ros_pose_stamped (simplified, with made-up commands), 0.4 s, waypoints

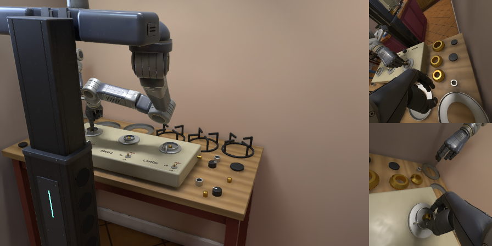R 307 218 109, -1 -1 -100, 77 64 -1, 3, tips 14 34 124, 16 60 125, 6 44 70, -10 40 62, -21 40 56. L 473 454 158, 15 8 -99, 85 49 17, 21, tips 15 -29 124, 23 -65 125, 6 -65 126, -10 -40 66, -21 -39 60. Base. Camera -706 -613 637, 87 32 -37, 36 -93 3
right_pose: {position: {x: 0.3067, y: 0.2177, z: 0.1086}, orientation: {x: -0.423, y: -0.906, z: 0.006, w: 0.004}}
right_gripper: {position: 0.0030}
right_thumb: {thumb_x: 0.0141, thumb_y: 0.0336, thumb_z: 0.1238}
right_index: {index_x: 0.0156, index_y: 0.0596, index_z: 0.1252}
right_middle: {middle_x: 0.0063, middle_y: 0.0437, middle_z: 0.0703}
right_ring: {ring_x: -0.0098, ring_y: 0.0401, ring_z: 0.0618}
right_little: {little_x: -0.0209, little_y: 0.0399, little_z: 0.0555}
left_pose: {position: {x: 0.4730, y: 0.4539, z: 0.1576}, orientation: {x: 0.498, y: 0.863, z: 0.073, w: 0.046}}
left_gripper: {position: 0.0208}
left_thumb: {thumb_x: 0.0150, thumb_y: -0.0292, thumb_z: 0.1244}
left_index: {index_x: 0.0234, index_y: -0.0648, index_z: 0.1251}
left_middle: {middle_x: 0.0063, middle_y: -0.0650, middle_z: 0.1255}
left_ring: {ring_x: -0.0101, ring_y: -0.0399, ring_z: 0.0663}
left_little: {little_x: -0.0213, little_y: -0.0393, little_z: 0.0599}
base: {forward: 0.0000, left: 0.0000, turn_left: 0.000}

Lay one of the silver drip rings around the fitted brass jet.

right_pose: {position: {x: 0.3069, y: 0.2189, z: 0.1092}, orientation: {x: -0.731, y: -0.683, z: 0.004, w: 0.003}}
right_gripper: {position: 0.0000}
right_thumb: {thumb_x: 0.0169, thumb_y: 0.0516, thumb_z: 0.1178}
right_index: {index_x: 0.0185, index_y: 0.0420, index_z: 0.1183}
right_middle: {middle_x: 0.0063, middle_y: 0.0438, middle_z: 0.0660}
right_ring: {ring_x: -0.0098, ring_y: 0.0405, ring_z: 0.0575}
right_little: {little_x: -0.0210, little_y: 0.0401, little_z: 0.0531}
left_pose: {position: {x: 0.4731, y: 0.4540, z: 0.1576}, orientation: {x: 0.498, y: 0.863, z: 0.073, w: 0.046}}
left_gripper: {position: 0.0210}
left_thumb: {thumb_x: 0.0154, thumb_y: -0.0292, thumb_z: 0.1244}
left_index: {index_x: 0.0234, index_y: -0.0651, index_z: 0.1259}
left_middle: {middle_x: 0.0063, middle_y: -0.0652, middle_z: 0.1256}
left_ring: {ring_x: -0.0102, ring_y: -0.0399, ring_z: 0.0664}
left_little: {little_x: -0.0210, little_y: -0.0394, little_z: 0.0599}
base: {forward: 0.0001, left: 0.0001, turn_left: 0.000}
